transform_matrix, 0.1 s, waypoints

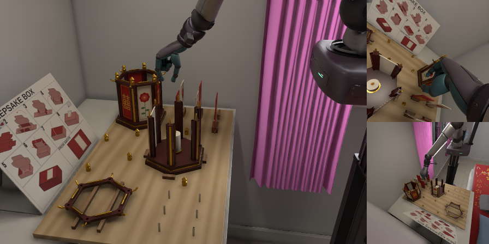R 588 -197 260, 2 -1 -100, 100 -5 2, 13, tips 15 27 125, 15 67 126, 7 44 74, -10 40 66, -22 39 60. Base. Camera 382 906 696, 12 -87 -48, -99 -13 0
matrix: 0.050 0.999 0.019 0.588 0.999 -0.050 -0.010 -0.197 -0.009 0.019 -1.000 0.260; gripper: 0.013; thumb: 0.015 0.027 0.125; index: 0.015 0.067 0.126; middle: 0.007 0.044 0.074; ring: -0.010 0.040 0.066; little: -0.022 0.039 0.060
base: 0.000 0.000 0.000

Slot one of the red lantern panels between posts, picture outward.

matrix: 0.067 0.997 0.041 0.572 0.998 -0.066 -0.012 -0.267 -0.009 0.041 -0.999 0.237; index: 0.015 0.066 0.126; ring: -0.010 0.041 0.065; little: -0.021 0.039 0.059
base: -0.001 -0.001 0.000
